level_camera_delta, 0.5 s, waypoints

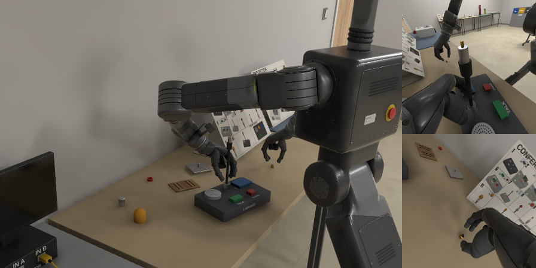R 331 758 1760, 0 100 0, -91 0 41, 30, tips 15 25 124, 24 70 125, 6 69 125, -10 41 66, -21 39 59. L 122 705 1474, 34 86 -38, -73 -1 -68, 34, tips 15 -22 124, 23 -72 125, 6 -71 125, -10 -40 66, -22 -39 60. Base. Camera 799, 2 35 94, 100 -5 0

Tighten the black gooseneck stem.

R500500500500500500501t500500500i500500500m500500500r500500500l499500499 L499532498502420501501t500500500i500500500m500500500r500500500l500500500 B500500500
